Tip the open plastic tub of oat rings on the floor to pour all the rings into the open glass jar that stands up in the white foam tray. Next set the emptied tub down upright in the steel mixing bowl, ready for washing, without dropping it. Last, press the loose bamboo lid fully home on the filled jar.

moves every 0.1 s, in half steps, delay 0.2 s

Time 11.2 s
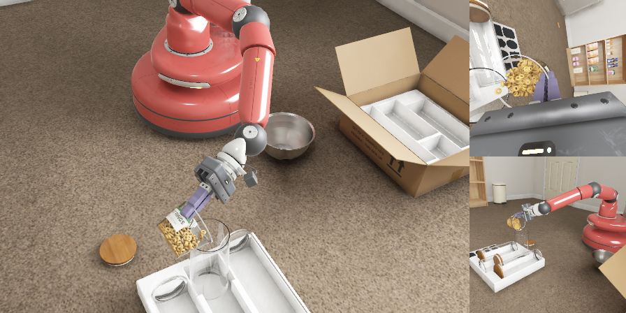C542 R480705421438533429471406482003e519657545

R512498508490500514500
R512498510490500514500
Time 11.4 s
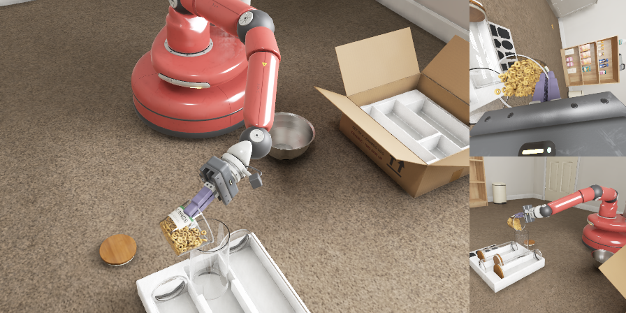C542 R482705422435525428478403486003e522660546

R512498510490500514500
R512498508491500516500
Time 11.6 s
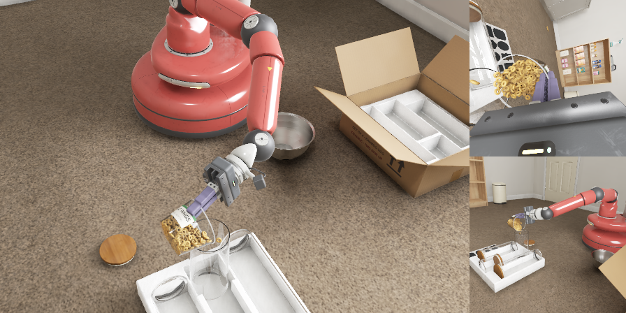C542 R483705422434520427482402489003e524664548

R512498508490500514500
R512500510490500514500
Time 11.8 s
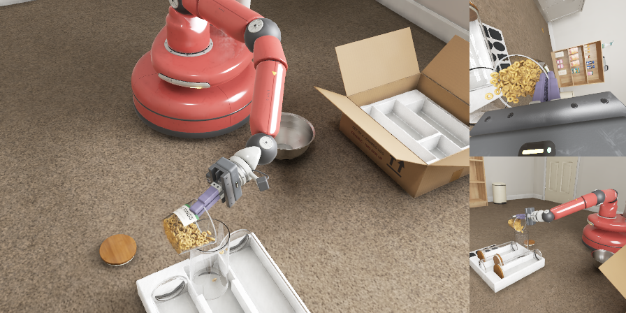C542 R484705423434514427488401492003e526668549

R512500510490500514500
R512500508490500514500
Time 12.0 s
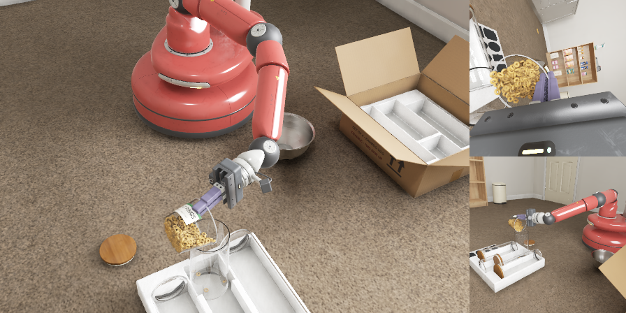C542 R486705424433508426493400496003e527671550

R512500508492500514500
R509500507492500512500
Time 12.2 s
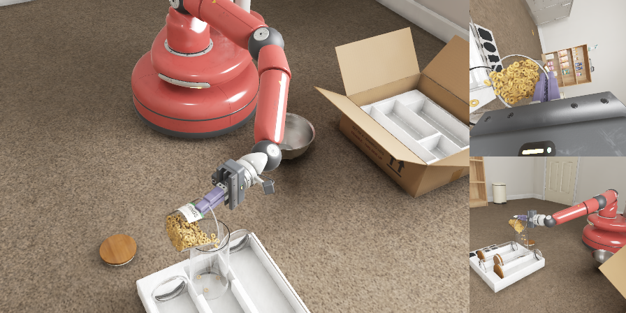C542 R487706425433502426498400499003e528675551

R511500507491500510500
R509500507493500511500
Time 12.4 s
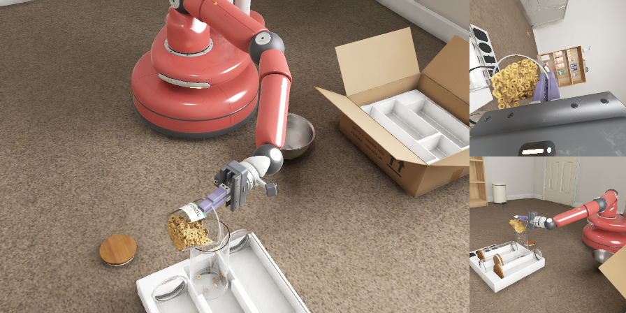C542 R489706426433495426504400503003e529678551

R507500508495500510500
R508500505495500508500
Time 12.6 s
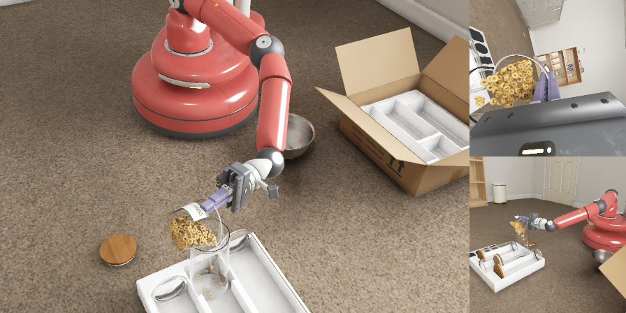C542 R490706427433491426508400505003e529681552

R508500505494500507500
R507500506495500508500
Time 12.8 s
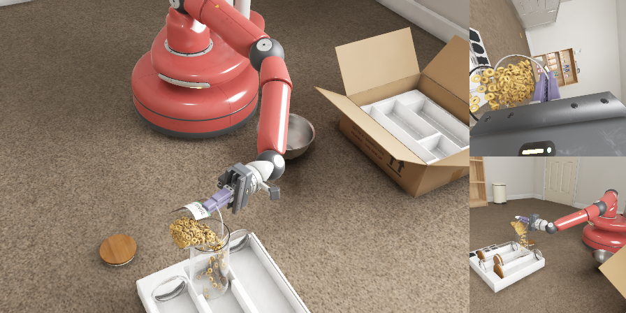C542 R491706427433487427511401507003e529683552

R505498507495500508500
R507500506495500508500
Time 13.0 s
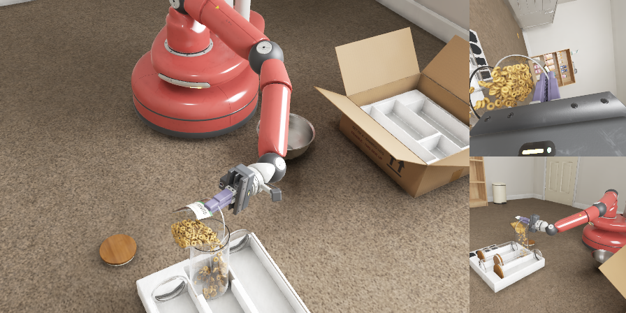C542 R491707428434484427514401509003e529685552

R507498506494500507500
R507500506496500506500
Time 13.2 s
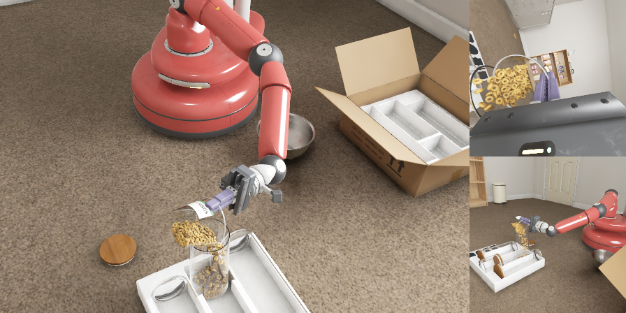C542 R492707428434480427517402511003e529687553

R506500504496500508500
R507498506495500508500
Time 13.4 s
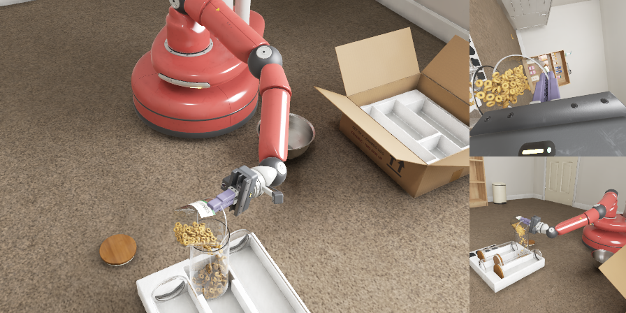C542 R493707429435478427519403512003e528689553

R505498507495500508500
R507500506495500508500
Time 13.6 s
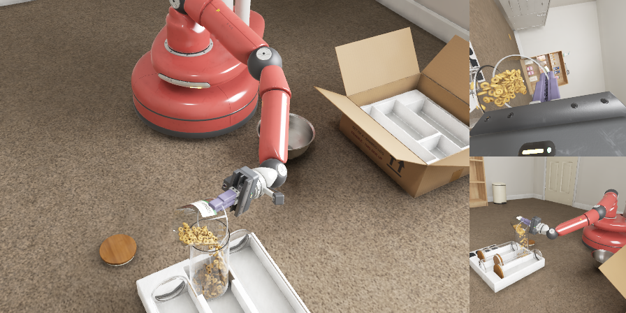C542 R493707429435475428522403513003e528690553

R506500504494500507500
R506498504494500507500
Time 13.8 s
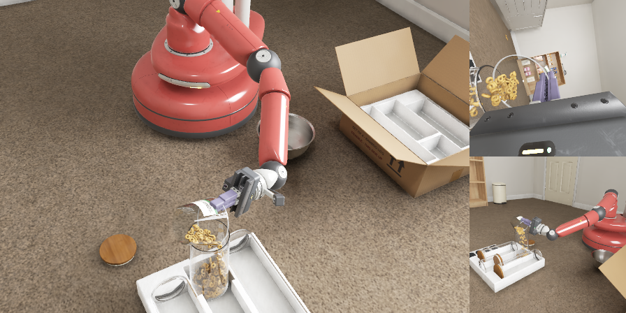C542 R494708430436471428526405516003e527692553

R506500504496500508500
R504500505496500506500
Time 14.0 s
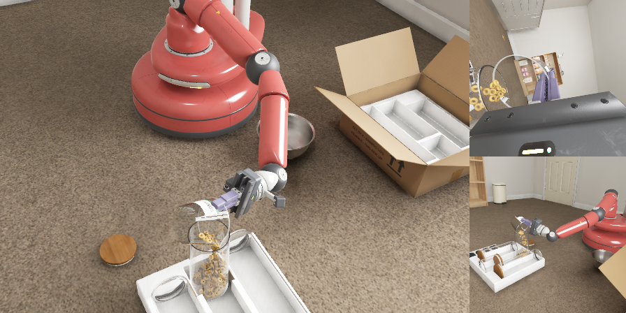C542 R495708430437469429527405517003e526694553

R501498504497500503500
hold
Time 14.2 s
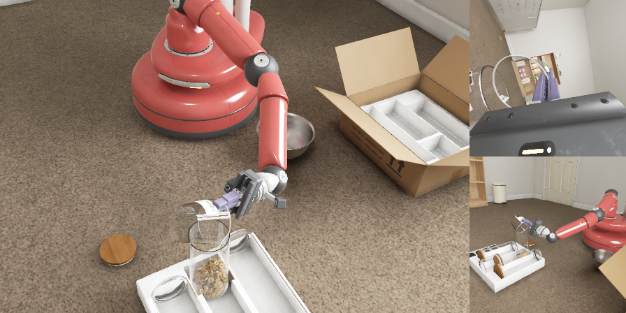C542 R496708430438466429530407519003e526695553

hold
hold
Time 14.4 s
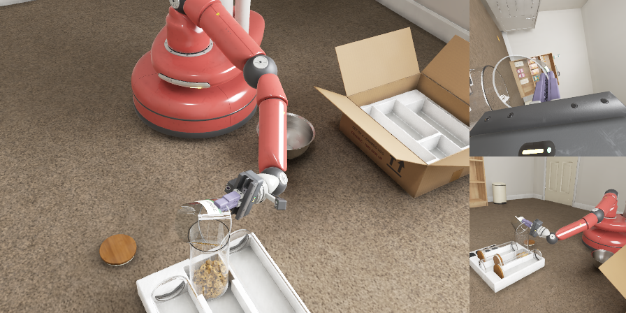C542 R496708431438465430531407519003e526696553

hold
hold
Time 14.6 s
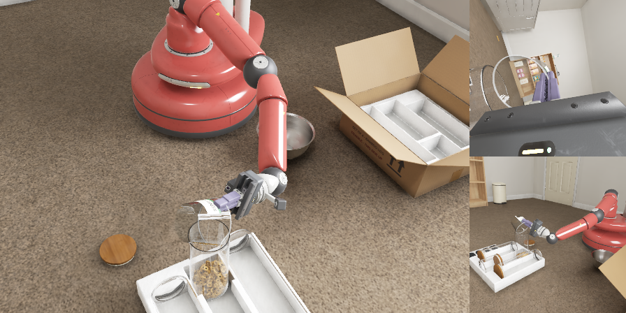C542 R496708431438465430531407519003e526696553

R498496501
hold
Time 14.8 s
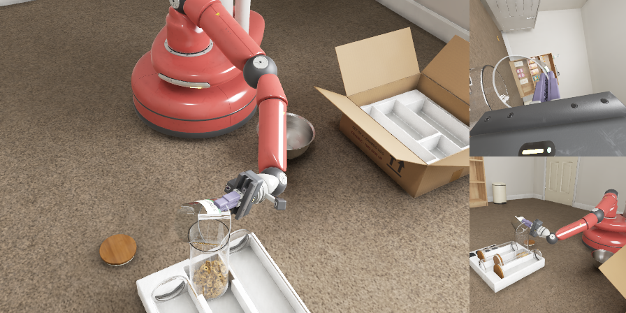C542 R496708430438465430531407519003e526696553

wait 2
R498486501503500497500
R495474498505500492500
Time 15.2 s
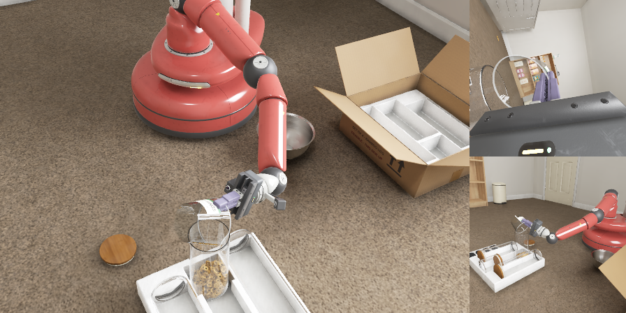C542 R495708430438465430531407519003e526696553

R492464496510500481500
R488462496516500473500
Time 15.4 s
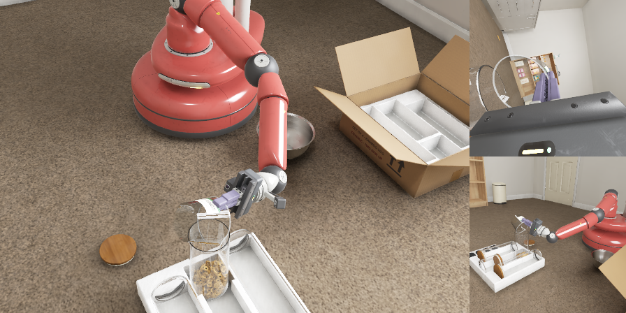C542 R495705430437470429527405516003e528693553

R489456500520500469500
R491456505522498466500
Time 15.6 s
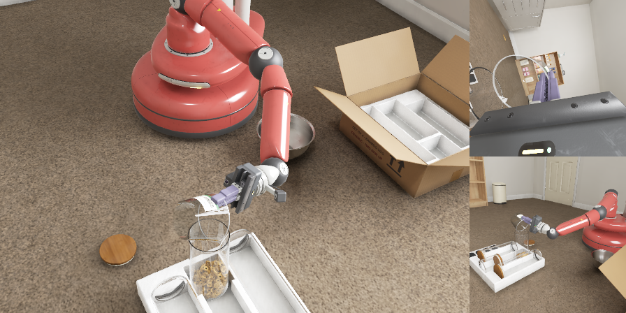C542 R494702430435478428519403512003e531685554

R497460516520492469500
R503470525519486471500
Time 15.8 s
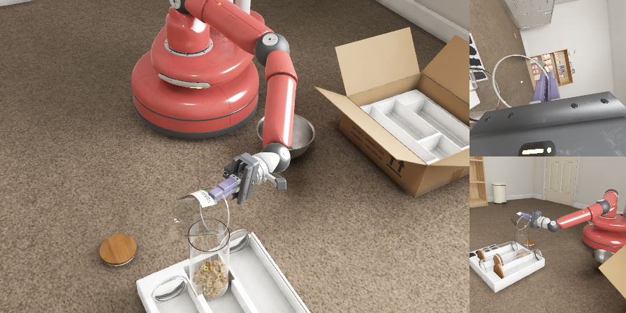C542 R493697430433492426507400504003e534673556

R508484533520482473500
R511494536519478476500
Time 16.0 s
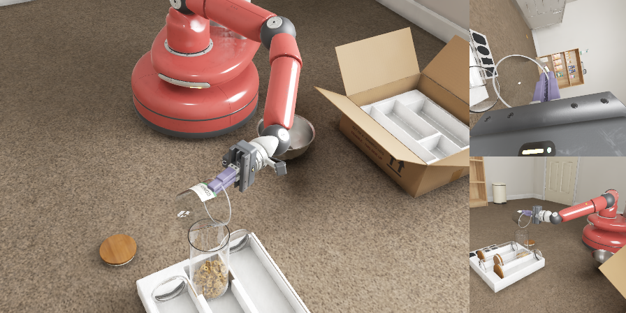C542 R493694432437505422496400497003e538663560

R516504537519476476500
R519512540521476477500
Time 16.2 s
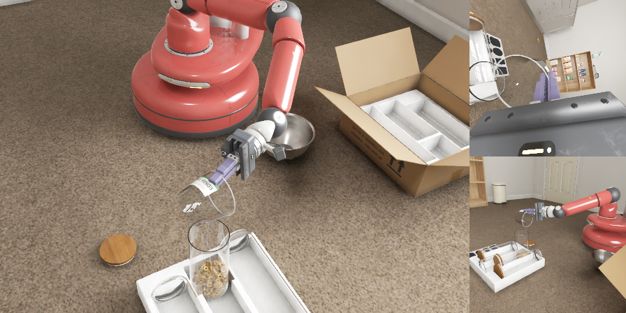C542 R495693436445516418487401489003e541656566

R520514542522476479500
R522518543523476481500
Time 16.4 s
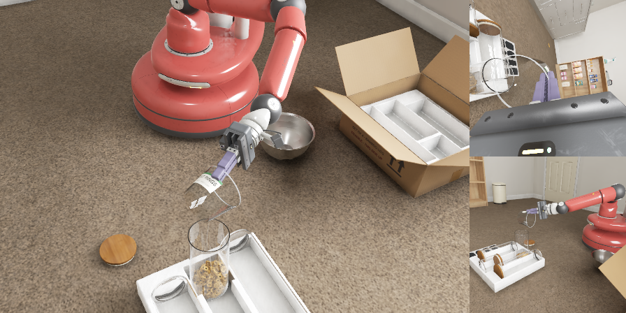C542 R497695442457530415479405478003e544651570

R523518545523476483500
R526518548523474483500
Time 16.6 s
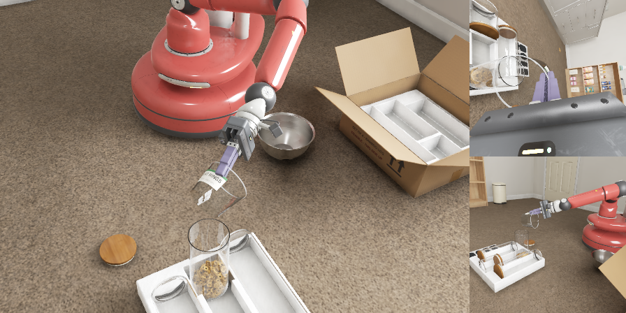C542 R500698446467539414475409468003e545647574

R529520549523474483500
R530522551526476484500
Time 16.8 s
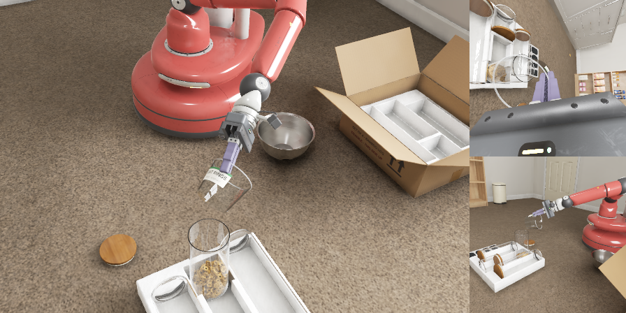C542 R502699450475546415473412460003e545642577

R531522555527476486500
R534522558527476488500
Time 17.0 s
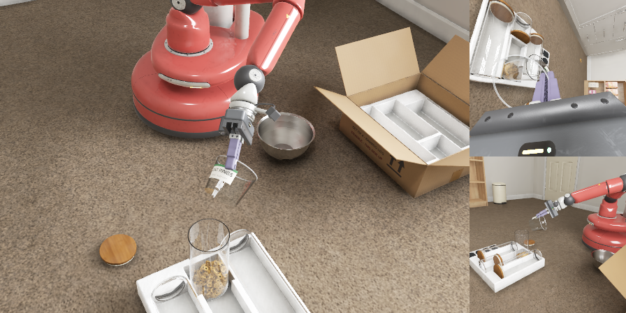C542 R506702457488558419473420447003e543635579

R538524561527476488500e469440507
R539524564528474490500
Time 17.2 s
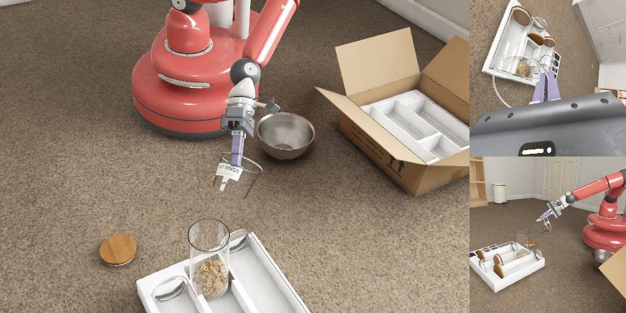C542 R509704462496564423474425439003e540628580

R540526568529474491500
R539526571530476493500e475462507
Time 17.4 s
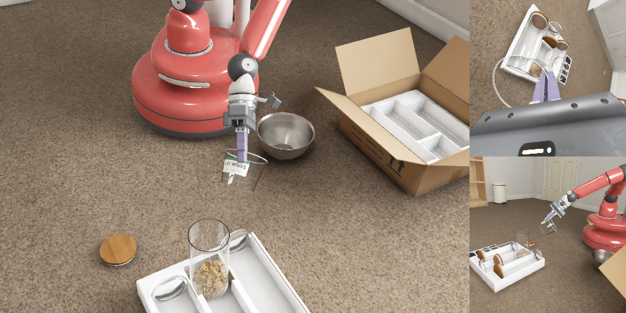C542 R515708470508573432479435427003e537622581

R542526574530476493500e485474510
R544528578530476495500e489480511
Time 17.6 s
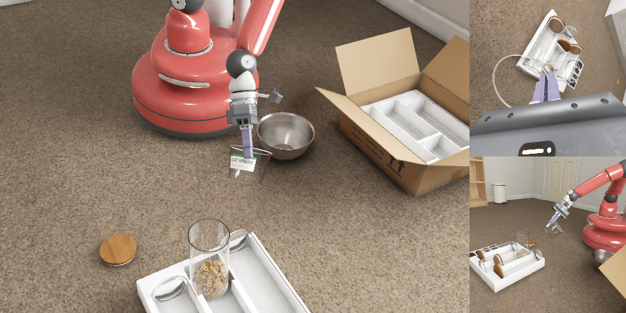C542 R518710476514578439483442421003e533617582

R547528581528474496500e495484510
R548528584529474498500e500490513
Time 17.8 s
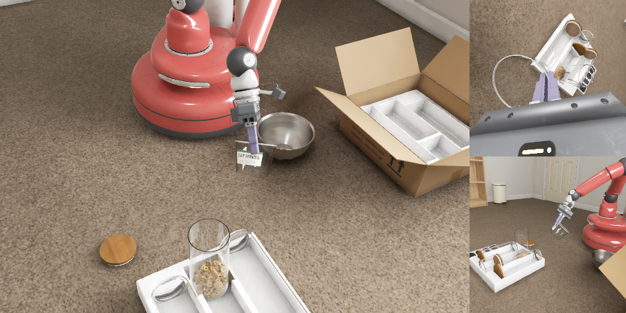C542 R524714487522585453491453412003e532615583

R548528589530476500500e506496515
R549528591530476501500e509500518
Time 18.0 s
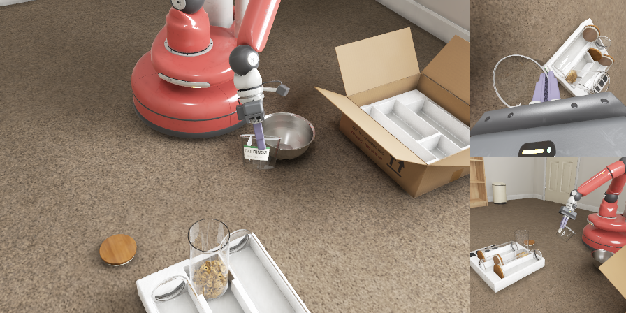C542 R528717494526589461497461408003e532613584

R550528594530476501500e513504519
R550530599529476502500e518508519
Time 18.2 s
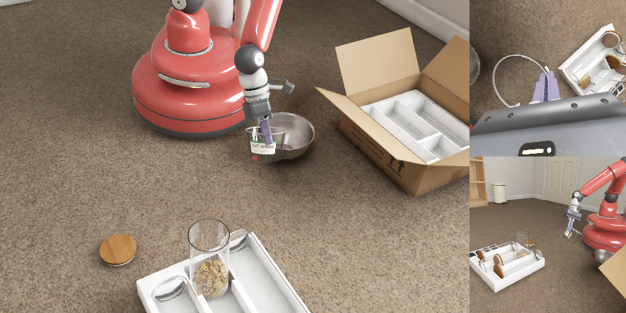C542 R534720504528592474506471404003e533613587

R550530601529474504500e521510522
R550528601528476507500e522514524
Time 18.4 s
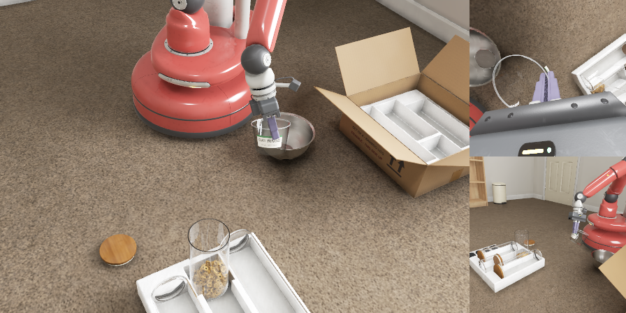C542 R539723514529595487515482403003e535613589

R549528603528476507500e523516528
R547528604526476507500e526518529
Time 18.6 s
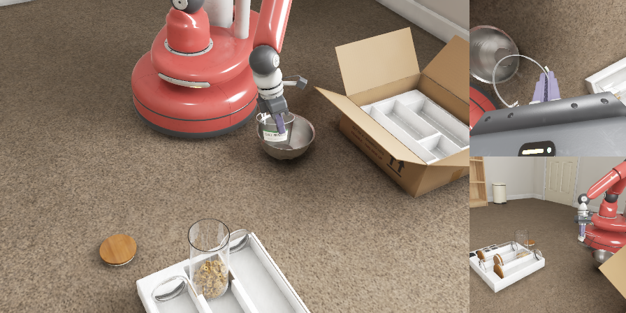C542 R546727528527596503526495404003e537614592

R547532604524478508500e528520530
R545534598520482508500e528522530
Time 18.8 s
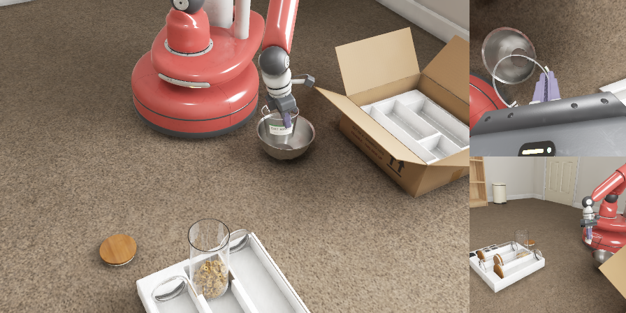C542 R551731539523596514535505407003e539616595

R538548584515486505500e528530524
R529560566508490504500e529536515
